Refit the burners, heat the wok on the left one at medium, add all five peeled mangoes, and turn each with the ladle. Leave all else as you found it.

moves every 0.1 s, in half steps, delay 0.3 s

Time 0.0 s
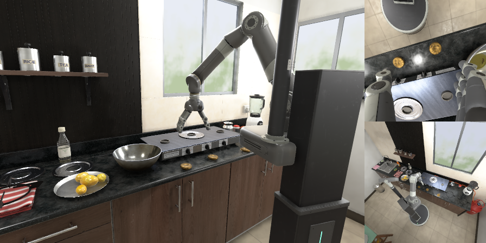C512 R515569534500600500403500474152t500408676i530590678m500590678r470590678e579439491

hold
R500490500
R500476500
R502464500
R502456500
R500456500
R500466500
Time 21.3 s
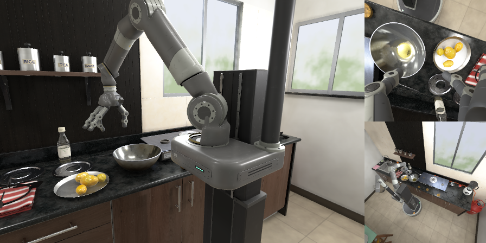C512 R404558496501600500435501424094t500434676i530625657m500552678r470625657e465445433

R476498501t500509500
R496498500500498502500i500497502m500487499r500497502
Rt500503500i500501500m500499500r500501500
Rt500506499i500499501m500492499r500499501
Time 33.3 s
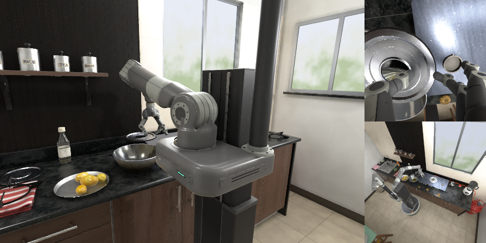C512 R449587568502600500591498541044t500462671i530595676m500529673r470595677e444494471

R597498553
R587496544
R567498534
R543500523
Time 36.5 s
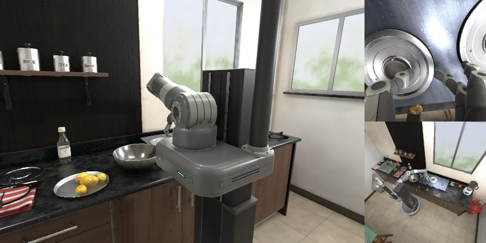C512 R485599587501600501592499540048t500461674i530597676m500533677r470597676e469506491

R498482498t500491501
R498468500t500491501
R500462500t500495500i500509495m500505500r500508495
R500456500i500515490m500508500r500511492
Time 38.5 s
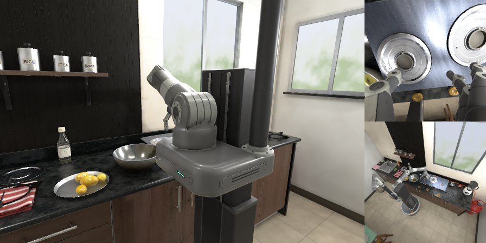C512 R485581587501600500592499540120t500428680i530607670m500571681r470605672e470498489

hold
R504502490t500507499i500491500m500492500r500492498e490498498
R511508472498500502500t500512500i500488500m500488500r500489498e478486483
R519514449498500504500t500510499i500489499m500489499
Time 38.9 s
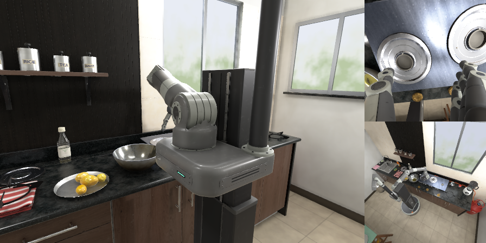C512 R485581587501600500592499540152t500409677i530591678m500590678r470590680e470498489

R530522425498500506500t500508499i500490499m500490499r500495497
R534528409496500506500t500507499i500489500m500489500r500491499
R537530401496500506500t500507499i500488500m500488500r500489499
R539532399496500508500t500507500i500488500m500487500r500489500
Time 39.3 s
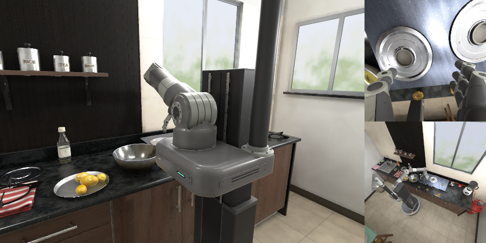C512 R487583580500600500592501540137t500418677i530579678m500578678r470578679e466494486

R539532397494500508500t500507500i500488500m500488500r500488500
R541532397494500506500t500508500i500488500m500488500r500487500e499466478
R541532399496500506500t500509500i500488500m500488500r500488500e502470482
R537530403496500508500t500510500i500488500m500488500r500488500
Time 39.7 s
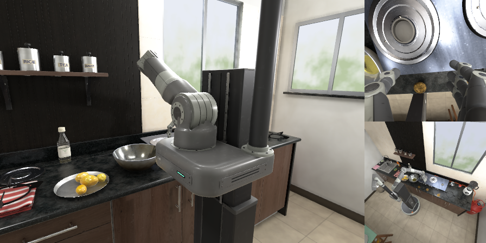C512 R495590559493600498591507540115t500426676i530565678m500564678r470567678e462481478

R534528409494500506500t500510500i500488500m500488500r500488500
R530524425494500504500t500511500i500489500m500495500r500488500
R521518447496500504500t500511500i500495500m500495500r500495500
R513508470t500511500i500496500m500496500r500495500
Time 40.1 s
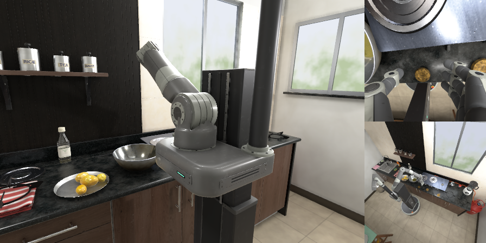C512 R504597536488599495591513540091t500435676i530551678m500550678r470553678e463473474

R504502488t500511500
Rt500506500i500499500m500499500r500499500
Rt500507499i500495499m500495499r500495499
Rt500503500i500499500m500499500r500499500
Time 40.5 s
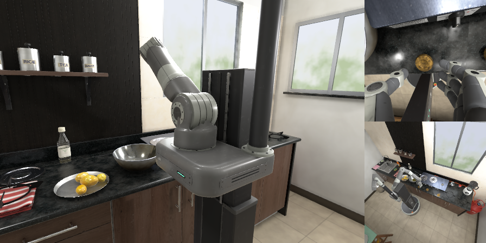C512 R509601524485599493590517540072t500447676i530541678m500542678r470543678e466470473

Rt500503500i500499500m500499500r500499500
Rt500512498i500495499m500495499r500494499
Rt500503500i500501500m500501500r500501500
hold
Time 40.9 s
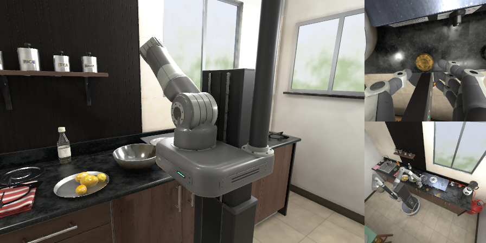C512 R508601523485599493590517540060t500455676i530538678m500539678r470539678e466470473

R500510500t500497501m500503501r500503501
R500528500
R500542500502500502500
R500552500
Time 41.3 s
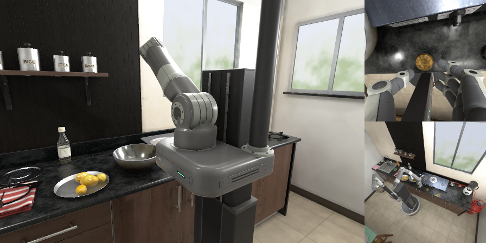C512 R508601523485599493590517540055t500460675i530538678m500538678r470539678e466470473

R502552498
R500546500
R500536500502500498500
R500528498502500496500
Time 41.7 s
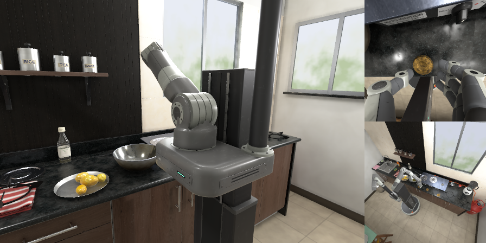C512 R508610523484598493590517540058t500459676i530539678m500540678r470540678e467475477

R498522498502500494500
R498522500504500494500
R496520498t500501500
R492520496
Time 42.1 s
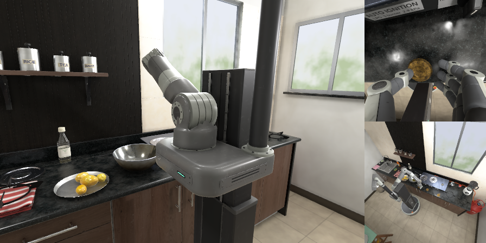C512 R509619523485599494590516540058t500459676i530539678m500540678r470540678e466481481

R488518494t500503500
R484516492t500503501
R484516492t500500501i500499500m500499500r500499500
R486512494502500494500t500504501i500497500m500496500r500496500
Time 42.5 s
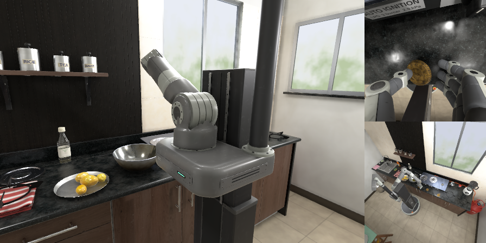C512 R508620523486599495590515540060t500456675i530539678m500540678r470540678e466482481

R490512496
R492512496
R494510496t500502500
R494506496498502502500
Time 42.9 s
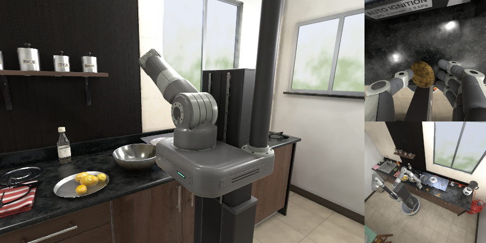C512 R505621522486599495590515540057t500459675i530539678m500539678r470540678e463481479

R496504498496502506500t500502500
R496502498496500508500t500504500i500497500m500498500r500497500
R494502496496500510500t500505500
R494502496496500510500t500505500i500497500m500496500r500496500
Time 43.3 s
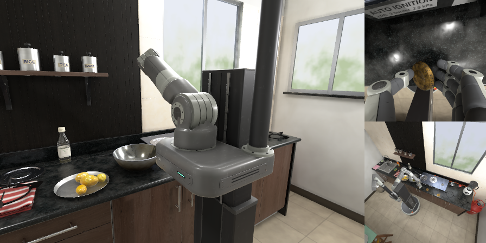C512 R503621521487599495591514540052t500461675i530536678m500536678r470537678e462481478

R494502496496500510500t500505499i500496499m500494499r500496499
R492502498496500510500t500506499i500496499m500493499r500495499
R494502498496500512500t500506499i500496500m500494500
R498500498494500514500t500507499i500496500m500495500r500496500
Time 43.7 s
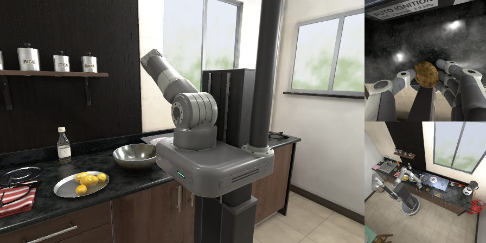C512 R503620521481598492590520539048t500465675i530534678m500536678r470534678e466481480

R500498498494500516500t500507499i500496500m500495500r500496500
R498498500494500518500t500507499i500495500m500494500r500495500
R500496500491500520500t500507498i500495499m500493499r500495499e535516523
R502496500489500522500t500507498i500494499m500493499r500494499e529528525
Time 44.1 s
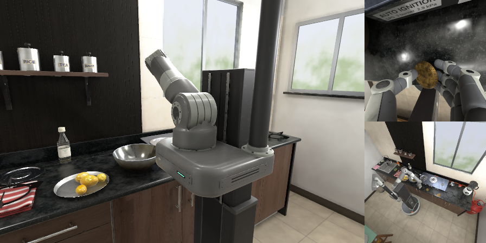C512 R502620520474596488588529539037t500470674i530529677m500530677r470529677e471481483

R502498500489500524500t500507498i500494499m500493498r500494499e531532525
R502498500489500526500t500507499i500495500m500494499r500495500e537540527
R502498500491500522500t500507499i500496500m500494499r500495500
Rt500507498i500495499m500494499r500495499e516516510
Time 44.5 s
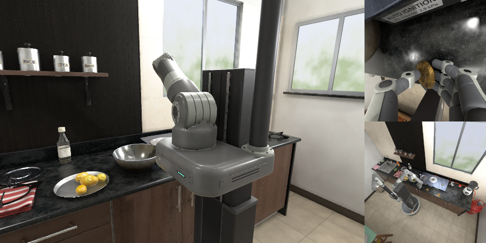C512 R501620520462591483583541537025t500477673i530524677m500525677r470524677e478485488

Rt500508498i500494499m500492499r500494499
Rt500510497i500494498m500492498r500494498
R500500500m500492498r500494498
Rt500512496i500494499m500491498r500493499
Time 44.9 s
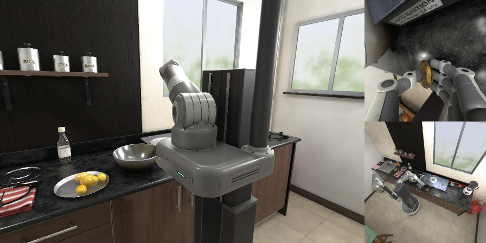C512 R501619520448582477575557534017t500481673i530519677m500521677r470520677e484491492

Rt500513495i500493498r500493498
Rt500514495m500490497r500492498
Rt500515494i500492498m500489497r500491497
hold
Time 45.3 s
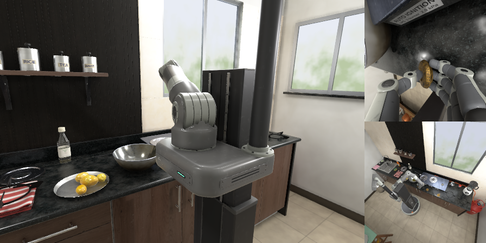C512 R501619520448582477575557534015t500481673i530518677m500520677r470518677e484491492

R500496500t500517493i500492497m500489496r500491497
R500488500e490500498
R500478498t500519492i500491497m500488496r500490497e480500495
R500468498e480492491
R500472500t500520491i500490497m500487496
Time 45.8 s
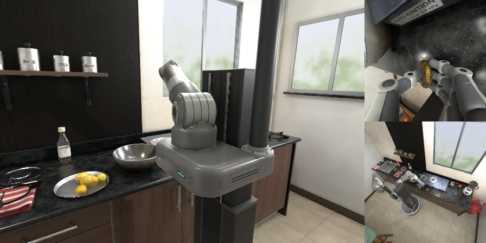C512 R501619520448582477575557534015t500481674i530517677m500520678r470517677e484491492

R500486500
Rt500522490i500489496m500486495r500488496
hold
Rt500523489i500489496m500485495
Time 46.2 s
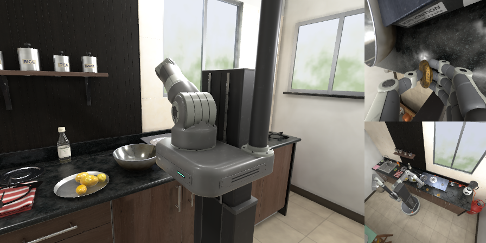C512 R501613520448583478575556534015t500481674i530516677m500519678r470517677e480489490

R500484502t500524489r500487496
R496460504t500525488m500484494r500487495
R488430510498502502500
R477406519498506502500
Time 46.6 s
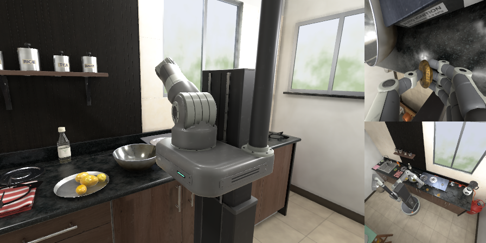C512 R501613520448583477575556534014t500482674i530516677m500519678r470517677e480489490

R461402537498508504500
R443412552498510504500
R426436568498510504500
R412464580498508506500
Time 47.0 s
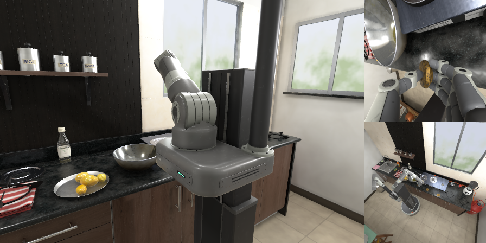C512 R498598523447582479576557531014t500482674i530516677m500520678r470517677e479479485

R404484587498506506500
R402494589498508504500e470550515
R406500583500508504500
R414502578502508504500
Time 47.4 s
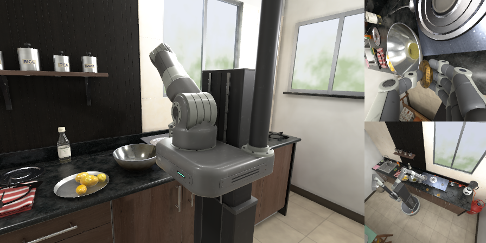C512 R482584537443580481576560525014t500482674i530516677m500520678r470517677e475476481

R434500562502508504500
R457500541502508504500
R477500521
R492500508
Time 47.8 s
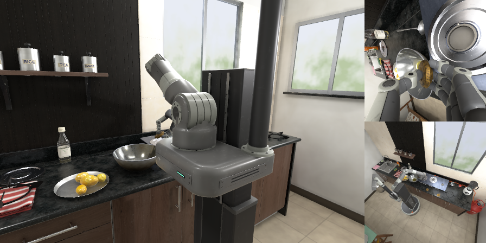C512 R461583556441579482576562520014t500482674i530516677m500520678r470517677e470487485

hold
hold
hold
hold
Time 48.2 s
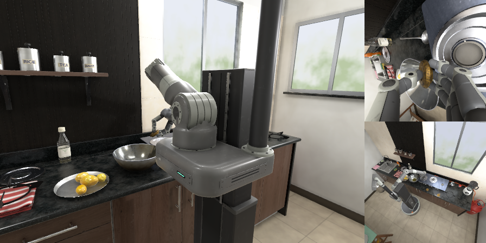C512 R455583562439578484576563518014t500482674i530516677m500520678r470517677e469491486

R512506514500500498500
R525512531502500494500
R539520547504500490500
R544524557504500486500
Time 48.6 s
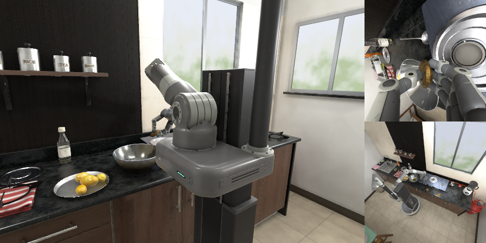C512 R455583562439578485576563518014t500482674i530516677m500520678r470517677e469490486

R543524553504502486500
R537524543504502488500
R523522527
R512520514502500498500
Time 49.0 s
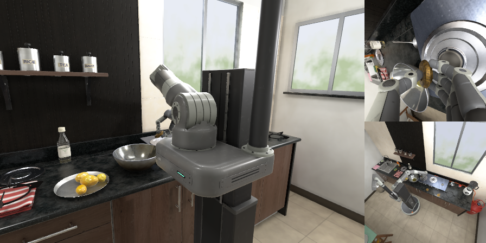C512 R462588572445583486580557520014t500482674i530516677m500520678r470517677e475499491

R504520506
R500518502502500498500t500522490m500485495r500488496
R500512500504502488500t500517493i500493498m500488496r500491497
R498506498505502480500t500511496i500496499m500492498r500494499
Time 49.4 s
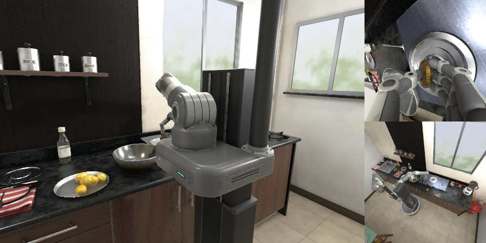C512 R468593579450586487583552520014t500482674i530516677m500520678r470517677e480506495

R496506498505500478500t500504499i500498499m500497499r500498499
R498508498505500480500t500499500i500500499m500500499r500499499
R500508498502500484500t500498501i500501500m500500499r500500499e466504487
R500506500502500488500t500499501i500499500m500498499r500498499
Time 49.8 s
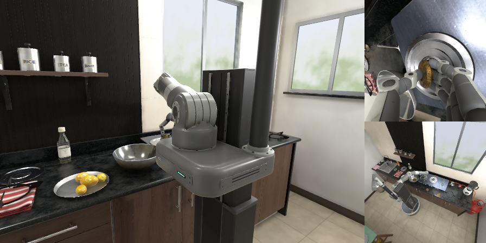C512 R468595579456589490587545521015t500482674i530516677m500521679r470518678e476506494

R500504500502500492500t500499500i500501500m500499499r500499499
R500504498500500492500t500496500i500504500m500501499r500502499
R500504498500500492500t500491501i500510500m500504499r500507499
R500504500502500494500m500502498r500506499
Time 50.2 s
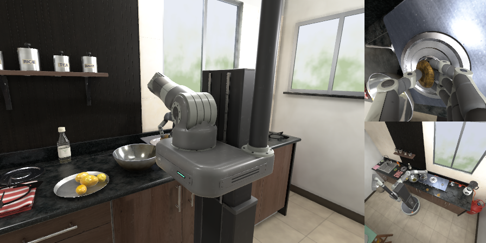C512 R468596579466594492591535522021t500480674i530518678m500524679r470521678e470506491

R502502500502500492500t500487501i500509500m500506498r500508500
R502500500502500490500t500492501m500506499
R500500500502500490500t500493501i500506501m500509500r500507501
R500500500502500492500t500496501i500506501m500508500r500506501
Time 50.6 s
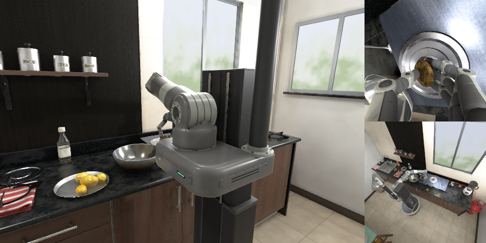C512 R468596579469595493592531522029t500474675i530524678m500527678r470524677e468506490

R502500500t500495500i500506500m500508500r500506500
R506502500i500505500m500507500r500505500
R506504500t500494500i500506500m500507500r500506500
R504504500m500503500
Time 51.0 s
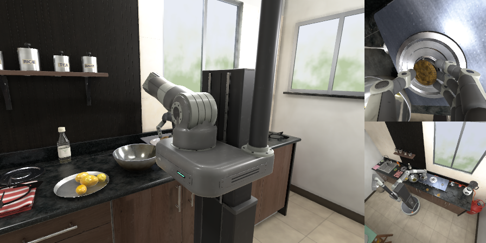C512 R468597579476597495594524523048t500464676i530533678m500536677r470533678e465506489

R504502500t500495500i500505500m500501501r500505500
R504502500500500502500t500495500i500504500r500504500
R504502500t500495500i500505500m500500501r500505500
R504500500
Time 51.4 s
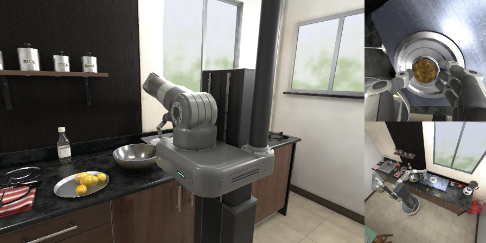C512 R469597579477597495594524523062t500459676i530539678m500544677r470539678e465506489

R502500500r500502500
hold
hold
R500476500t500499500i500501500m500501500r500501500
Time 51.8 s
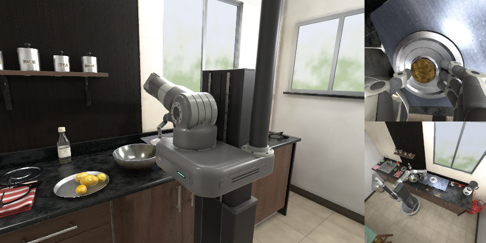C512 R470598579476597495594525523067t500454676i530544678m500545678r470544678e466506490

R500452500t500504500i500496500m500495500r500496500
R498440498500498500500t500512500i500488500m500488500r500488500
R490442490500494500500i500488500m500488500r500488500
R463458465500474498500t500512500i500487500m500487500r500488500
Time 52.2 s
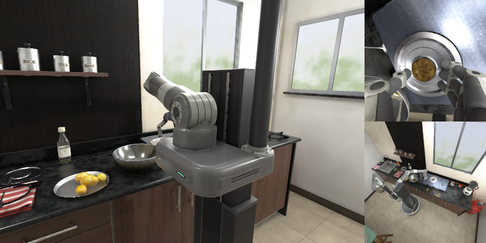C512 R470594579476597495594525523068t500453676i530545678m500545679r470545678e466505489

R436476436502454496500t500511500i500494500m500494500r500494500
R418488422504446496500t500505500i500494500m500494500r500495500e430460442
R414496416502446496500t500505500i500495500m500496500r500495500
R412500414502444494500t500506498i500495499m500495499r500496499
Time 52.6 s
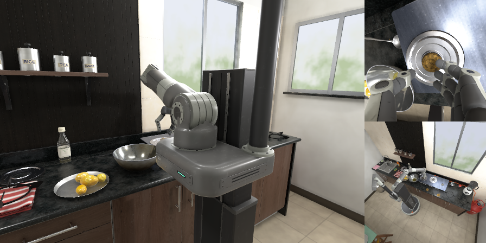C512 R465584574477597492590524536042t500466676i530531678m500531679r470531678e463497486

R408500409502442494500t500502500i500498500m500498500r500497500
R405500405502442494500m500499500r500499500
R404500407502442494500
R406500407504440496500e452474423
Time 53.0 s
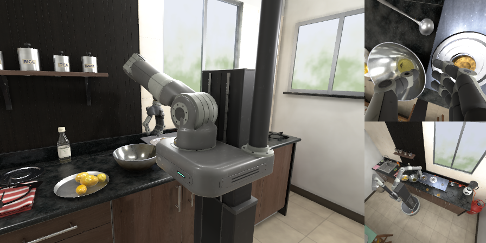C512 R446583555484598488568520571029t500473675i530526678m500526678r470526678e448487472

R406500407504438496500
R410500410504438496500
R414500414504440498500
R414500414506440500500
